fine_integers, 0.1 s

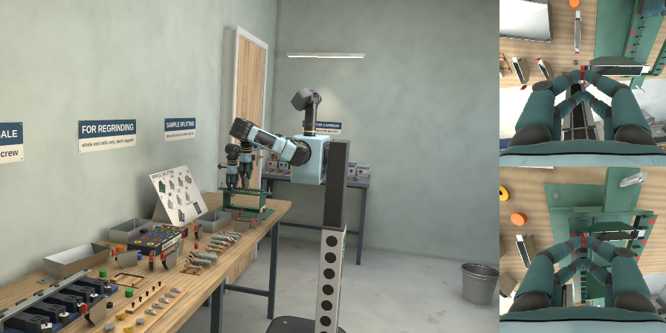R 506 -138 159, 1 -14 -99, 2 -99 14, 0, tips 19 -7 130, 19 9 131, -19 5 130, -19 -5 130. L 381 7 252, 0 -12 -99, 0 -99 12, 0, tips 19 7 130, 19 -8 131, -19 -5 130, -19 5 130. Base. Camera -286 2129 623, 29 -95 -14, -95 -30 5
50587,-13805,15852,30033,301,104,0,1857,-653,12994,1857,880,13075,-1857,484,12978,-1857,-468,12984,38132,667,25163,30263,49,27,0,1857,724,13034,1857,-798,13065,-1857,-454,12990,-1857,489,12988,0,0,0

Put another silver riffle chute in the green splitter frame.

50578,-13801,15912,30031,304,104,0,1857,1154,12089,1857,-2565,10528,-1857,-2373,10906,-1857,2391,10912,38126,660,25184,30248,48,40,0,1857,-1506,11725,1857,2868,10192,-1857,2689,10513,-1857,-2665,10523,1,0,0
